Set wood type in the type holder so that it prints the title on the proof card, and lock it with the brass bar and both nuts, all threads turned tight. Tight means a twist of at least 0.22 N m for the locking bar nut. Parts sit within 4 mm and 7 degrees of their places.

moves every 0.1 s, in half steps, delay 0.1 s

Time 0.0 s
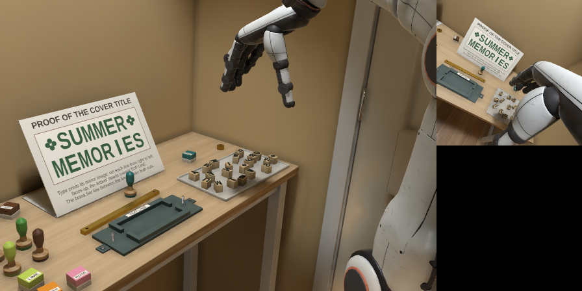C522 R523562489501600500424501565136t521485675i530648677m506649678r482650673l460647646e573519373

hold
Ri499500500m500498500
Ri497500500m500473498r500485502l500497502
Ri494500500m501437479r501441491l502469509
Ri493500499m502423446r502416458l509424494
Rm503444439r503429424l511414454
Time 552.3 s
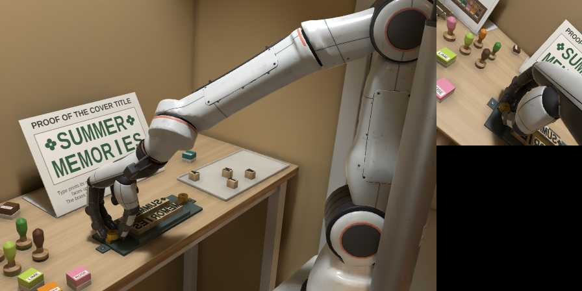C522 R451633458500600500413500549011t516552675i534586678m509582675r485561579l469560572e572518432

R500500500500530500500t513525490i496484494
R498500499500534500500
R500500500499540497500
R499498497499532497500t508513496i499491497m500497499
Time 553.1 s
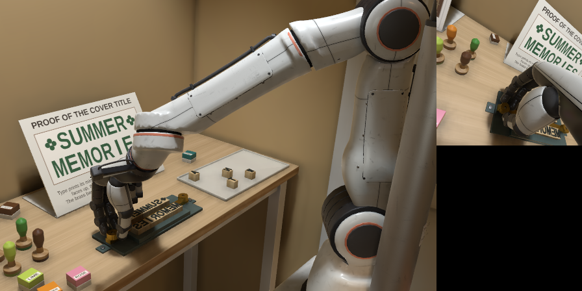C522 R451632458499600500435499576015t514549674i535587678m509583675r485561579l469560572e567518433

R501492498t501498500i500503500m500503500
Rt504491501i500507500m500509501r500498505l501498504
Rt505490502i499505501m500509502l500498504
Rt505493502m500507502r500497510l501497508
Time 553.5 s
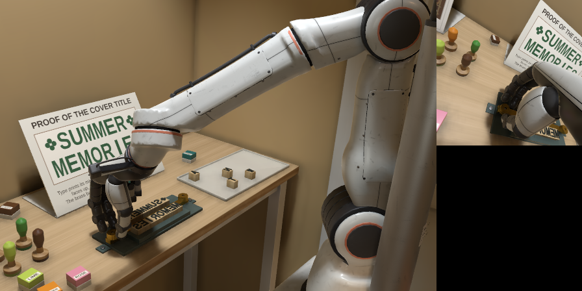C522 R451631457499600500435499576030t518541675i534593678m509591676r485559583l469558575e567518433

Rt503497501i499501500r500499506l501499504
Rm500501501r500500505
R502502501t501502500i500499500m500499501r500499504l501498504
R502506501500502500500r500499504l501498504
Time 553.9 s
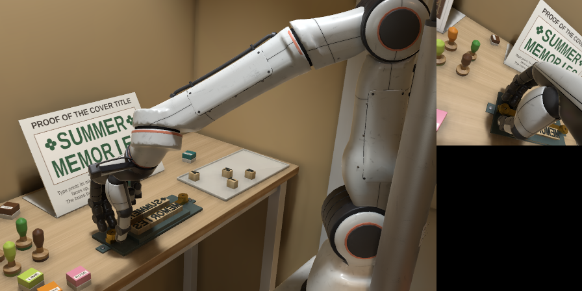C522 R451631457500600500435499576034t520539676i534594678m509594678r486558589l469557580e567518433

R502506501500504500500m500499500r500500503
R502502501500504500500r500500502l500501502
R502498501500504500500t501504500i500495500m500494500
R502498501500506500500m500495500
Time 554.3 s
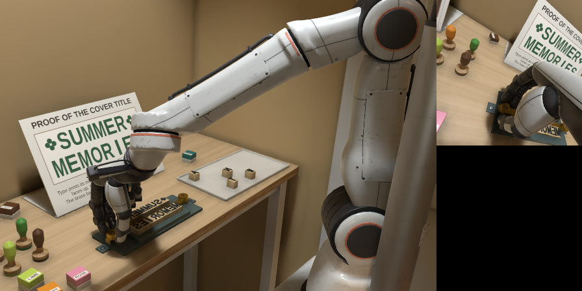C522 R451632457500600500438500578029t521541676i534592678m509592678r486557594l469555584e566518433

Rt500504500i500495500m500495500
R502500501t500504500i500495500m500496500l501500500
R502502501498520499500
R502502501498554499500t500501500i500499500m500499500
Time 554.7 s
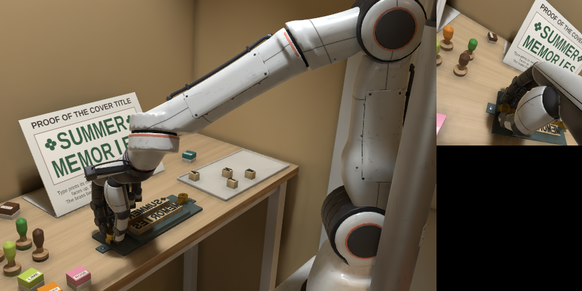C522 R451632458500600500441500580020t521546677i534587678m509587678r486557594l470556585e565518433

R501502498498580499500t501506498i499497499m500496498r500500497l500500498
R501504498499594497500t502513496i499495498m499491496r500500496l501500496
R504506500500602496500t502513496r500500496
R509508500499612495500t502513496r500500496l501501496
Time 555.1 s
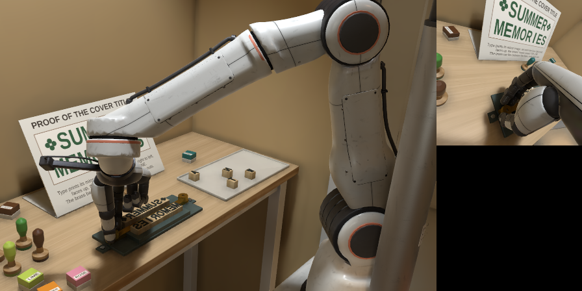C522 R448631458497600501506499600019t521548676i533581677m512595681r486557590l470556581e545521431

R514508499494620494500t502512496i499498499m497484493r500500496l501501496
R521510496492624493500t501507498i500499500m496484494r500501496
R525512489492626493500t499501500r500501496l500501497
R529512482489624491500t499500501r500501496l500501497
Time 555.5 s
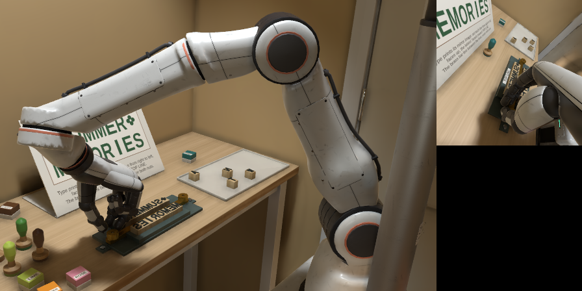C522 R446631462496600505580500560007t523558673i533580676m516592681r486557586l470557577e523530433

R528512475485628494500t500502500i500498500m492486495l500501497
R508508491492622498500t497504499r500501497
R504510498492618498500t493502499i500501500m499493497r500502498l500501498
R504510498492602498500t493500500i500503501m500495498r499502499l500501500
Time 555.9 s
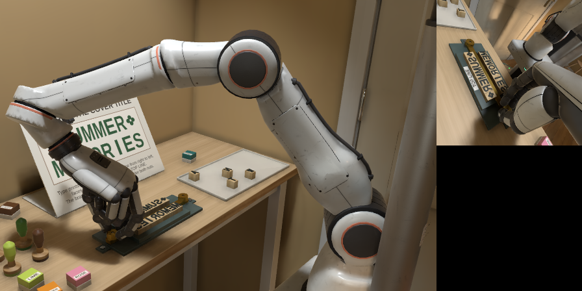C522 R450631459499600503599501483010t526553675i533579677m509588679r486558582l470558574e515537440

R502508497493568501500t498501500i500501500m500496498
R502506497495500501500t501502500i500498500m500499500r500499501l500499501
R502498497497438501500t503503499m500501500
R500492496499404502500t502502499i500498499
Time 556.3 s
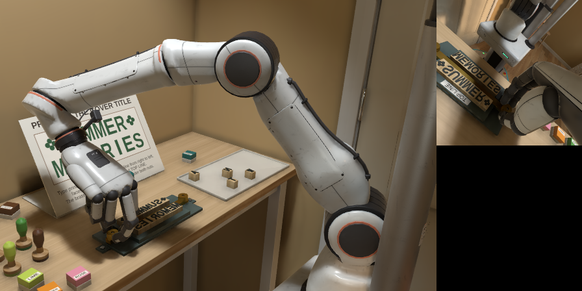C522 R450632458500600500591500459016t525548676i534583678m509588679r486559582l469558574e514538446

R502490497502388501500t500501499i499499499m500503500
R503490499504382500500t499501499i499497498m500503500
R504492498503380499500t498496500i500505499m500505500r500499503l501500502
R504494498503382499500t496492501i500509500r500499506l501497504
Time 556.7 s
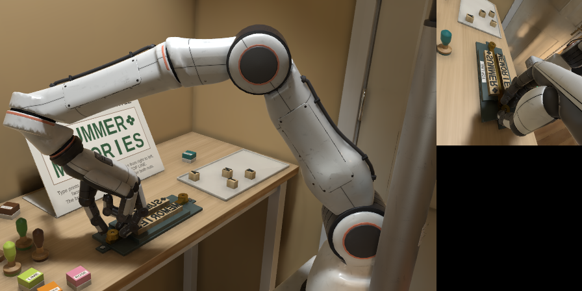C522 R450630458499600499587501550019t526548675i533585677m509592679r486558583l469558575e521532434

R504496498502382501500t496492501i500508501m500502499r500499506l502497505
R504500498503384502500t497496501i500504501m500500499r500500506l501497504
R504504500503388502500t498503501i500499501m500495500r500500506l500500506
R504506500503392502500t499505500i500496500m500495500
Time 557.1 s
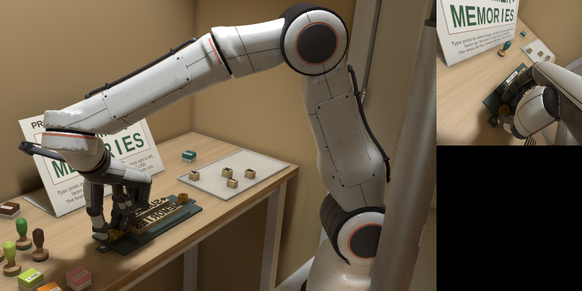C522 R450631458500600499527501596031t522540676i534593678m509593678r486557590l470554580e537524431

R504506500502396504500t499505500i500495500m500495500
R504506500501404503500t500505500i500495500m500496500
R506502501501420503500t500501500i499500500m500502501
R504502500500474504500t500507498i499498499m500501500r500500498l501501499
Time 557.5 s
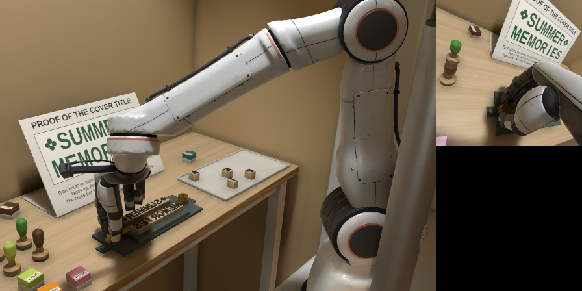C522 R451632458502600500448500585018t522546677i534587678m509583676r486557594l470555584e562518432

R503502499498540503500t501514495i499494498m500498499r500500496l501501496
R498502499499582502500t501516495i499492497m500495498r500500496
R497502501500596500500t503515495i499491497m500494498r500500496l501501496
R497502501499604497500t505516495i499491497m500494498r500500496l501501496
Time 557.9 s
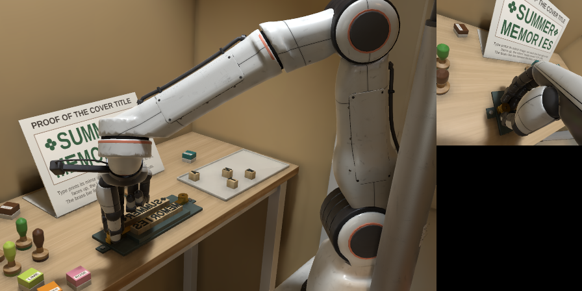C522 R451632457499600500485500599014t518549675i533586677m509583675r486557590l470556581e555519432

R496502502499612497500t508516496i499492498r500500496
R496502502499616497500t511515496m500496499r499501496l500501497
R495500504498618499500i498493498m500497499r499501496l500500497
R500502504497618498500t513513497i497495499m500496499r499501496l500501497
